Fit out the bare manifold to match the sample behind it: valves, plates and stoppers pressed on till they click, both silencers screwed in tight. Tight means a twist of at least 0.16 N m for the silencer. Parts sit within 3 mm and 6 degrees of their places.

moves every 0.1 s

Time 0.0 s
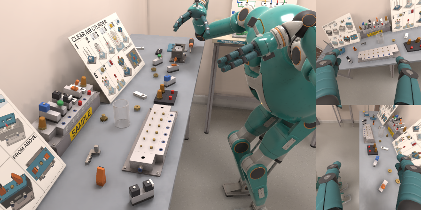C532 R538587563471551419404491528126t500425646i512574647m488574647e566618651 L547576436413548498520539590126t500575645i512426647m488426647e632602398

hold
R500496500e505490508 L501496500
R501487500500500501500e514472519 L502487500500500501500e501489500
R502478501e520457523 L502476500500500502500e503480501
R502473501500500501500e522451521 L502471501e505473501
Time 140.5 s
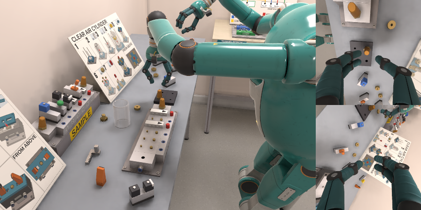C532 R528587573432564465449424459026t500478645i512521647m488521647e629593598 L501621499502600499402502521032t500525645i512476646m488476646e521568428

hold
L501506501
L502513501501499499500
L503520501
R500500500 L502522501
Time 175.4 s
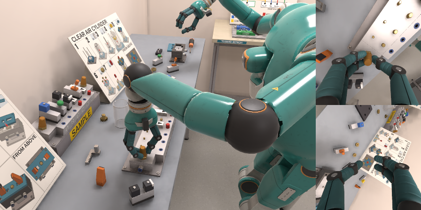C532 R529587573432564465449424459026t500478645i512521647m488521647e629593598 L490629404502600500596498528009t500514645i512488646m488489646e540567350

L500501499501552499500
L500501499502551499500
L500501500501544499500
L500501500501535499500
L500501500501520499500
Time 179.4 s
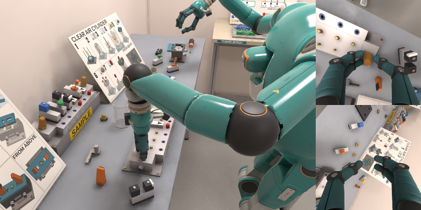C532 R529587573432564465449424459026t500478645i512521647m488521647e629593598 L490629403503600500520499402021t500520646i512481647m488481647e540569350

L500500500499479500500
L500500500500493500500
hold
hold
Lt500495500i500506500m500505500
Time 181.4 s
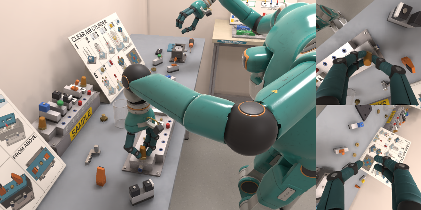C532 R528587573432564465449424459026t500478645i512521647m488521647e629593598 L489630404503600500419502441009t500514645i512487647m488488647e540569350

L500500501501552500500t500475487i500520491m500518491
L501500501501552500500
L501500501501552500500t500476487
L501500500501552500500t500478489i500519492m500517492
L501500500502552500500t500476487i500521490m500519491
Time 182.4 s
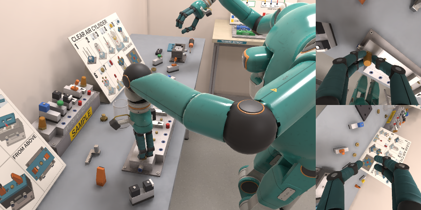C532 R528587573432564465449424459026t500478645i512521647m488521647e629593598 L490630404503600499474501597009t500514645i512487647m488488646e540568350

L501500500502544500500t500483492i500515494m500513494
L501500500501535500500
L500500500501521499500
hold
L500500500500501500500
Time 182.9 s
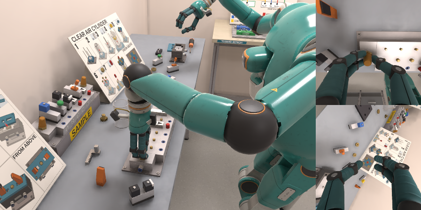C532 R528587573432564465449424459026t500478645i512521647m488521647e629593598 L490630404503600500526499597010t500514645i512487647m488488647e540568350

hold
hold
L500500500501508500500
L500500500501518500500
L500500500501528499500e499496500
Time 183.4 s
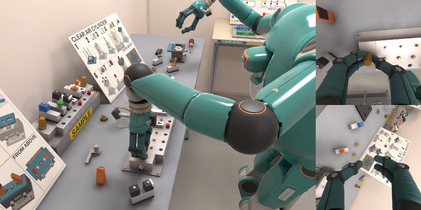C532 R529587573432564465449424459026t500478645i512521647m488521647e629593598 L490630404502600500538499593010t500514645i512487647m488488647e540568350

L500500500501535499500
L500500500501537500500
L500500500501535500500t500481491i500516493m500514493
L500500500501533500500
L500500500501533499500t500479490i500518492m500516492
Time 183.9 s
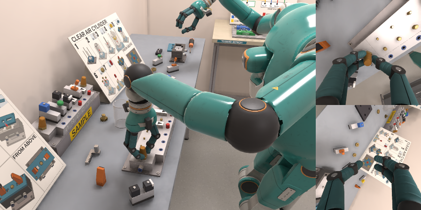C532 R529587573432564465449424459026t500478645i512521647m488521647e629593598 L490630404502600500586498552010t500514645i512487647m488488646e540567350

L500500500501533499500t500477488i500520491m500518491
L500500500501532500500t500476487i500521490m500518491
L500500500501525500500
L500500501501517500500i500522490
L500500500500496500500
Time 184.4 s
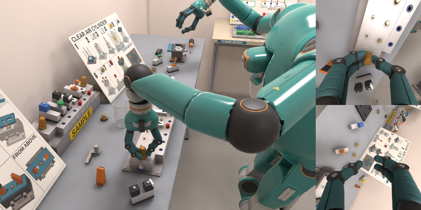C532 R529587573432564465449424459026t500478645i512521647m488521647e629593598 L490630403502600500600498506009t500514645i512486647m488489646e540567349

hold
hold
L500500500
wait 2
L500500500500502500500
L500500500500504500500
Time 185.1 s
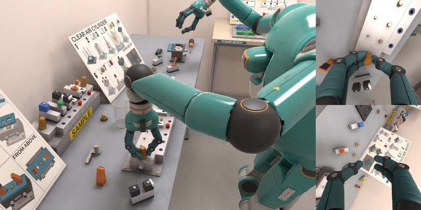C532 R529587573432564465449424459026t500478645i512521647m488521647e629593598 L490630404502600500599498513009t500514645i512487647m488489646e540567349

L500500500500505499500t500480491i500519492m500515493
L500500500500505499500t500482492i500518493m500514494
L500500500500505500500t500479490i500520491m500515493
L500500500500505500500t500477488i500522490m500517492
Lt500476488
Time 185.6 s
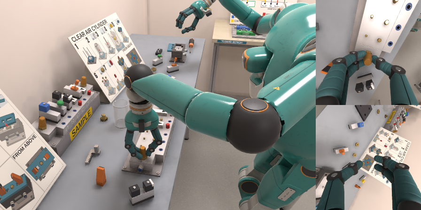C532 R529587573432564465449424459026t500478645i512521647m488521647e629593598 L490630403502600500600498504009t500514645i512486647m488489646e540567349

L500500501500502499500
hold
hold
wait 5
L500500500500503500500
L500500500500504500500
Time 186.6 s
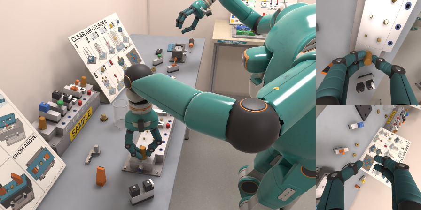C532 R529587573432564465449424459026t500478645i512521647m488521647e629593598 L490630403502600499600498502009t500514645i512486647m488489646e540567349

L500500500501504500500
L500500500501504500500
hold
L500500501500502499500
L500500501500502499500
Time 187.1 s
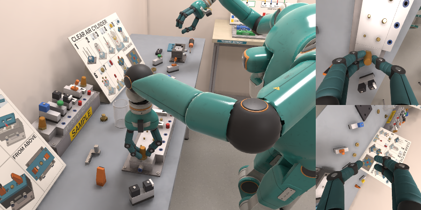C532 R529587573432564465449424459026t500478645i512521647m488521647e629593598 L490630403502600500600498498009t500514645i512486647m488490646e540567349

hold
hold
L500500501500505500500
L500500501500509500500
L500500501501510500500i500524489
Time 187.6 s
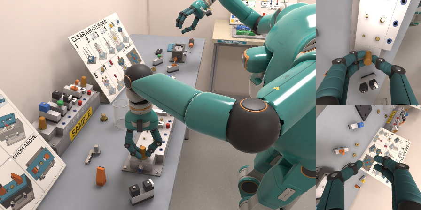C532 R529587573432564465449424459026t500478645i512521647m488521647e629593598 L490630403502600499600498492009t500514645i512486647m488490646e540567349

L500500501501510500500
L500500501500510500500
L500500501500509499500
hold
Lm500512494
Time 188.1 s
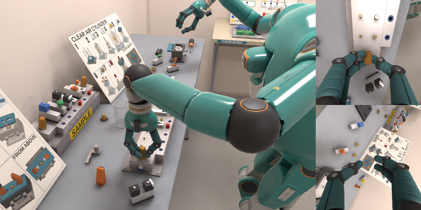C532 R528587573432564465449424459026t500478645i512521647m488521647e629593598 L490630403502600499598498478008t500514645i512486647m488493645e540567349

L501500502500501500500
hold
hold
L500500501t500482492i500519492m500509496
L500500501500501500500t500494498i500507498m500503499
Lt500501500i500499500m500499500
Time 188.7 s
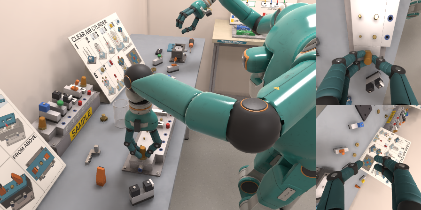C532 R529587573432564465449424459026t500478645i512521647m488521647e629593598 L490630403502600499597498477009t500514645i512485647m488492645e540566349

L500498501t500502500i500498500m500498500
L500492503501498501500t500503500i500497500m500496500
L500484505503496502500t500504500i500496500m500495500
L501480508505492503500t500512499i500490499m500484500
L502480510506488503500t500512499i500491499m500481500
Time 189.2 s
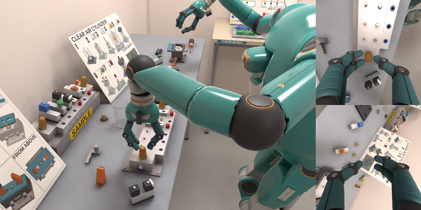C532 R529587573432564465449424459026t500478645i512521647m488521647e629593598 L490623406498600504599503486028t500524645i512477647m488481646e541564348

L501481512507486504500t500507500m500486500
L501482514508485504500m500495501
L501482515509485504500m500500501
L501483515509485504500
L501484514510484503500m500501500
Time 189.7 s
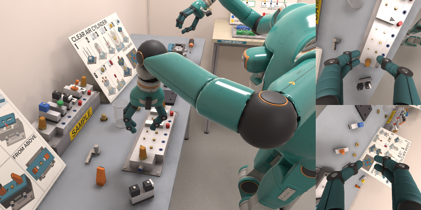C532 R529587573432564465449424459026t500478645i512521647m488521647e629593598 L490613414488598518598510515039t500528645i512473647m488472647e544561346

L501484514510484502500
L501485514510485502500
L501485515511486502500
L501485515511486502500
L501485515511485501500
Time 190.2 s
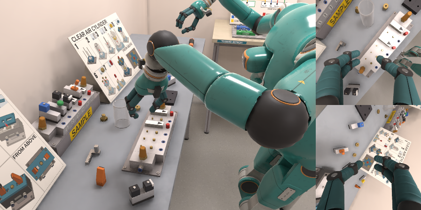C532 R529587573432564465449424459026t500478645i512521647m488521647e629593598 L491605422477592531590508543038t500528645i512473647m488473647e547559343

L501486515512486501500
L501486515512486501500
L501486514512486500500
L501486514513487499500
L501487514513487499500
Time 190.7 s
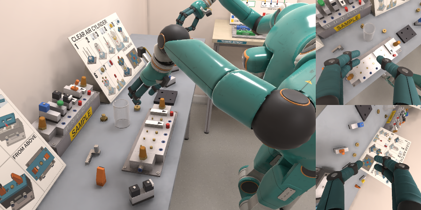C532 R529587573432564465449424459026t500478645i512521647m488521647e629593598 L491597430467584544575495566038t500528645i512473647m488473647e549558342

L501487515513487499500e503496498
L501487515513488499500
L501486515514488498500
L501487515514488498500
L501487514514489498500
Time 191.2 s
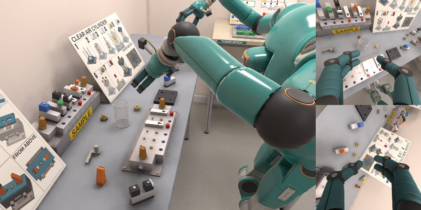C532 R529587573432564465449424459026t500478645i512521647m488521647e629593598 L491589439458572555558475578038t500528645i512473647m488473647e550557341

L501489513513491497500
L501491511511492497500
L500492509509494498500
L501494507507495499500
L501497504
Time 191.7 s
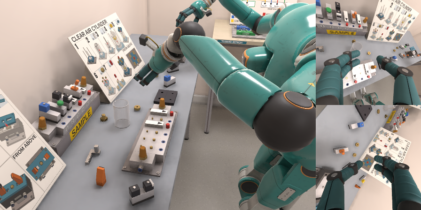C532 R528587573432564465449424459026t500478645i512521647m488521647e629593598 L492585444453564561547459579038t500528645i512473647m488473647e550559341

hold
hold
hold
L500500500501500500500
hold
L500500500500500500500 B501498499
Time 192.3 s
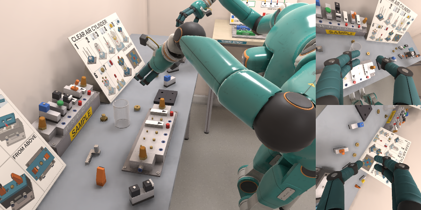C532 R529587573432564465449424459026t500478645i512521647m488521647e629593598 L492585444453564561546459578038t500528645i512473647m488473647e550559341

B502494497
B504490495
B505486494
B506482492
B508478490
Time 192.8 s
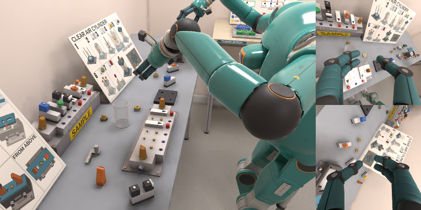C532 R530587582431564467448424460026t500478645i512521647m488521647e631593604 L490585454455564562548459577038t500528645i512473647m488473647e546559349

B509474488
B510472487
B511469486
L500500500 B511467484
B512465483
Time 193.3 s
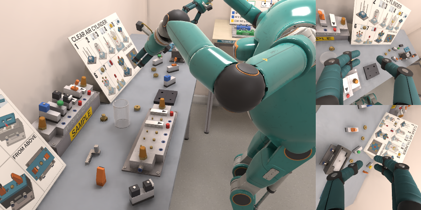C532 R535587604429564471446424463026t500478645i512521647m488521647e637593620 L488585479458564565552459575038t500528645i512473647m488473647e539559369

B513463483
B513462483
B513462482
B513462482
B513462482
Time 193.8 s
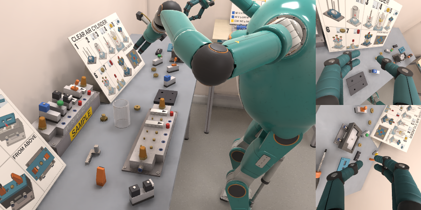C532 R543587632428564475444424467026t500478645i512521647m488521647e645593640 L487585509463564567557459571038t500528645i512473647m488473647e531559396

B513462483
B513464483
B512466484
B511468485
B510470486
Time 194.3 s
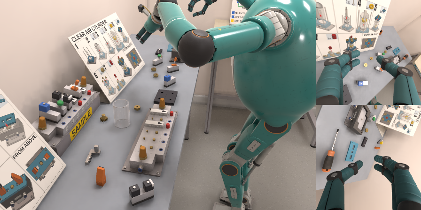C532 R551587656426564480442424470026t500478645i512521647m488521647e654593658 L489585537467564569561459567038t500528645i512473647m488473647e525559422

B509473488
B508477489
B507480491
B506484492
B505488494
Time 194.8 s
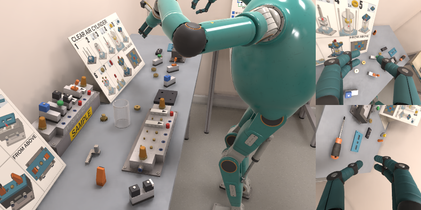C532 R557587670425564482441424473026t500478645i512521647m488521647e660593669 L490585554469564571564459565038t500528645i512473647m488473647e522559439

B503492496
hold
hold
hold
hold
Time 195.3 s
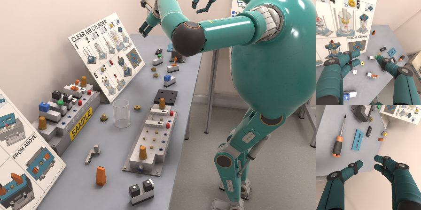C532 R558587671425564483441424473026t500478645i512521647m488521647e661593671 L490585555470564571564459565038t500528645i512473647m488473647e522559442

hold
hold
hold
hold
L501502503499499497500
L503505506498497494500
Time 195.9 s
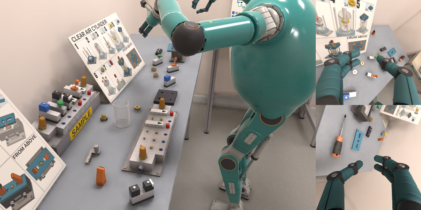C532 R558587671425564483441424473026t500478645i512521647m488521647e661593671 L491585556470565570563458565038t500528645i512473647m488473647e521559442

L504508510497494491500
L504509512497492489500
L503511514496490487500
L503512515495489487500
L504512516495488487500
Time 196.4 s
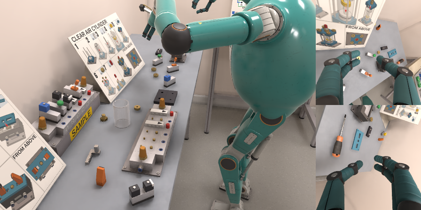C532 R558587672425564483441424473026t500478645i512521647m488521647e661593671 L493591563475575561543452577038t500528645i512473647m488473647e513563454

L504513516495488487500
L504513516494487487500
L504512516494487488500
L503512516494487488500
L503513515494486489500
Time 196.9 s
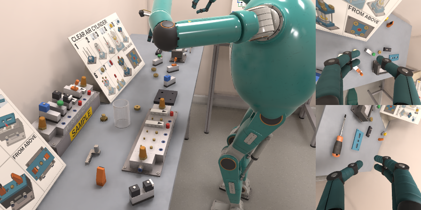C532 R558587672425564483441424473026t500478645i512521647m488521647e661593671 L495598571481586547511454588038t500528645i512473647m488473647e507566471

L504513515494486489500
L504513516494486490500
L504513516493486491500
L504513516493486491500
L504513516493485491500
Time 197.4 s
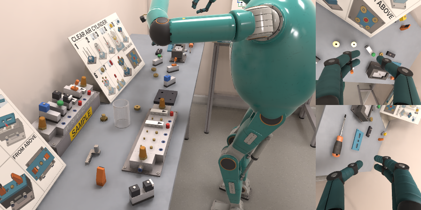C532 R558587672425564483441424473026t500478645i512521647m488521647e661593671 L497605579488594532479466592038t500528645i512473647m488473647e504567487

L504513516493485492500
L504512516493485492500
L504513516493485493500
L504513516492484493500
L503513516492484494500
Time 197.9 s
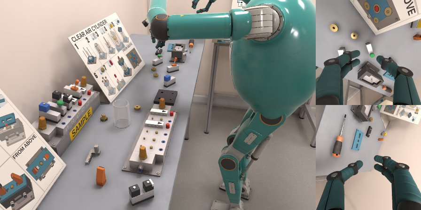C532 R558587672425564483441424473026t500478645i512521647m488521647e661593671 L499612587495599515449484585038t500528645i512473647m488473647e505568505

L503512515492485495500
L504512514492486496500
L503510513493488496500
L502509511494490497500
L502507508496492498500
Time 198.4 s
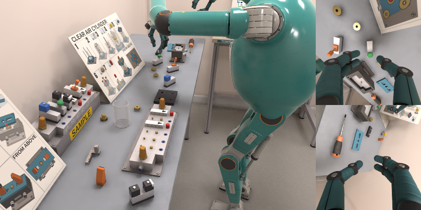C532 R558587672425564483441424473026t500478645i512521647m488521647e661593671 L501618594501600501430500571038t500528645i512473647m488473647e509569520

L502505505497494499500
L501503503
L500501502499499500500
hold
hold
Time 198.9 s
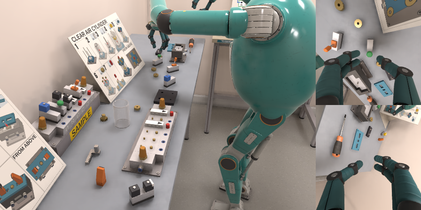C532 R558587672425564483441424473026t500478645i512521647m488521647e661593671 L501620596503600497425504567038t500528645i512473647m488473647e510569523

hold
L499508499
L499516499
L499524499500499500500
L498527500
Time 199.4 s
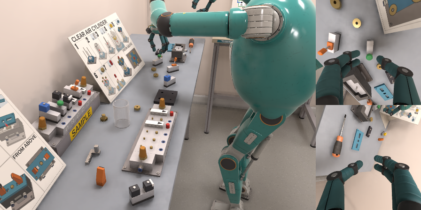C532 R558587672425564483441424473026t500478645i512521647m488521647e661593671 L501626595503600497425504566038t500528645i512473647m488473647e511572523

L498527500
L499524500
L500518500
L500511500
L500506500
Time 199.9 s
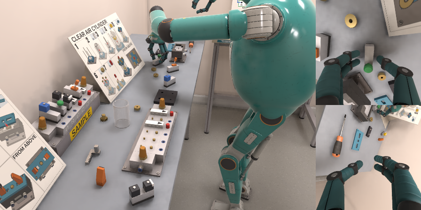C532 R558587672425564483441424473026t500478645i512521647m488521647e661593671 L501637595502600497425504566038t500528645i512473647m488473647e512577523

hold
hold
hold
hold
L499502500t500495500i500505500m500505500
L499503501
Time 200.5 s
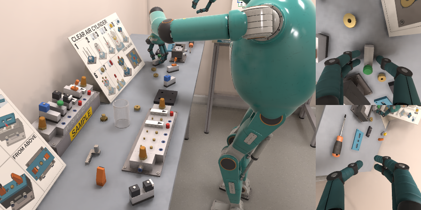C532 R558587672425564483441424473026t500478645i512521647m488521647e661593671 L500638595502600497425503566034t500526645i512475647m488475647e512578523

Lt500495500i500505500m500505500
L500501500t500495500i500505500m500505500
Lt500495500i500505500m500505500
Lt500495500i500505500m500505500
Lt500495500i500505500m500505500
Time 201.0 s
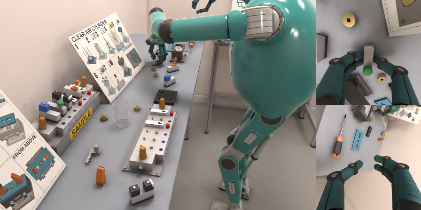C532 R558587672425564483441424473026t500478645i512521647m488521647e661593671 L500638595502600497425503566019t500518645i512482647m488482647e512578523

Lt500495500i500505500m500505500
Lt500501500i500501500m500502500
Lt500491496i500507497m500507497
Lt500481491i500514494m500514494
Lt500474487i500519492m500519492
Lt500476488
Lt500476488i500519492m500519492
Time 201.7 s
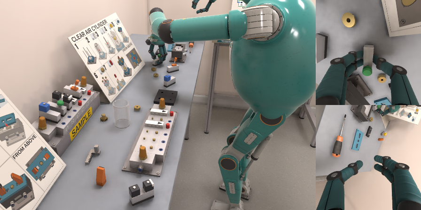C532 R558587672425564483441424473026t500478645i512521647m488521647e661593671 L500639595502600497425503566014t500515645i512484646m488484646e512578523

hold
hold
L500491499501500500500
L500480498
L499471493503502502500
L499466487506504503500
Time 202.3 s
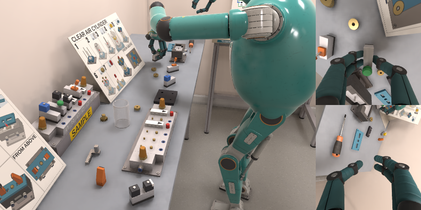C532 R558587672425564483441424473026t500478645i512521647m488521647e661593671 L500629594500600501426499568014t500515645i512484646m488484646e510575520

L498463479509506505500
L497463473511508506500
L497466471512509507500
L497469472512509507500
L497471472512509508500
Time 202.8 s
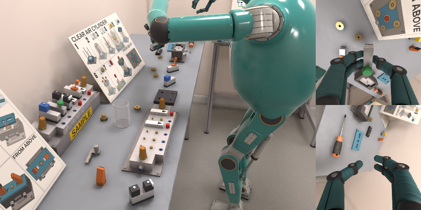C532 R558587672425564483441424473026t500478645i512521647m488521647e661593671 L498611580489597523439475575014t500515645i512484646m488484646e504569495

L497473471512509509500
L497475471512509509500
L497476471511509509500
L497476472511508509500
L497476472511508510500
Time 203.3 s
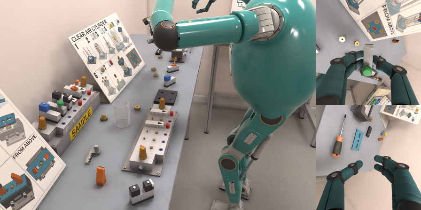C532 R558587672425564483441424473026t500478645i512521647m488521647e661593671 L496597565478586546458449575014t500515645i512484646m488484646e508565468

L497478472510508511500
L497480473510507510500
L497482476509506509500
L498484479508505508500
L498488484506504507500
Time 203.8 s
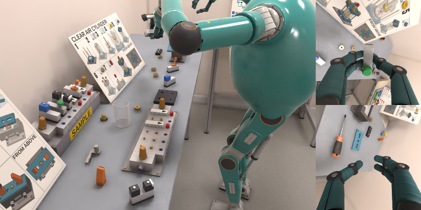C532 R558587672425564483441424473026t500478645i512521647m488521647e661593671 L495587552470572563477431569014t500515645i512484646m488484646e520559444

L499491488505503506500
L499495493
hold
hold
L500499500
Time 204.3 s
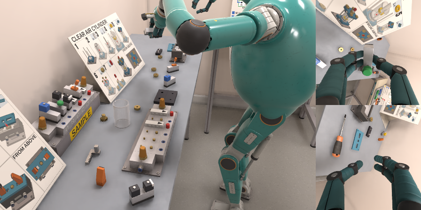C532 R558587672425564483441424473026t500478645i512521647m488521647e661593671 L494585550469569566481428567014t500515645i512484646m488484646e524557438

hold
B499502500
B497506500
B494511500
B492516500
